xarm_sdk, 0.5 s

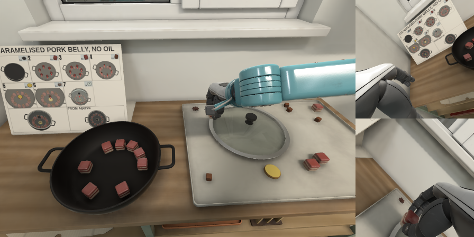R 527 -308 117, 20 -7 -98, 94 -28 21, 23, tips 15 28 124, 21 66 125, 4 66 125. L 410 330 263, 0 1 -100, -100 0 0, 96, tips 15 12 123, 21 -106 124, 4 -106 125. Base. Head -26 42. Camera 217 -36 437, 67 -32 -66, -43 -90 0
right.set_servo_cartesian([526.5, -308.4, 116.8, 167.8, 0.3, 73.4])
right.set_gripper_position(208)
right.move_thumb(15.2, 27.7, 124.2)
right.move_index(21.4, 65.9, 125.4)
right.move_middle(4.0, 66.5, 125.3)
left.set_servo_cartesian([410.0, 330.3, 263.1, 179.9, 0.4, -90.0])
left.set_gripper_position(850)
left.move_thumb(15.2, 12.0, 123.1)
left.move_index(21.2, -105.7, 124.2)
left.move_middle(4.1, -106.2, 125.3)
base.move(0.0, 0.0, 0.0)
head.move(-25.6, 41.6)

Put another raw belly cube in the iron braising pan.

right.set_servo_cartesian([559.9, -166.9, 117.4, 168.1, 0.2, 93.8])
right.set_gripper_position(76)
right.move_thumb(16.2, 41.2, 120.4)
right.move_index(21.0, 57.1, 123.1)
right.move_middle(4.1, 61.8, 124.0)
left.set_servo_cartesian([410.2, 330.3, 263.8, 180.0, 0.3, -90.0])
base.move(0.1, 0.0, 0.0)
head.move(-25.4, 41.6)
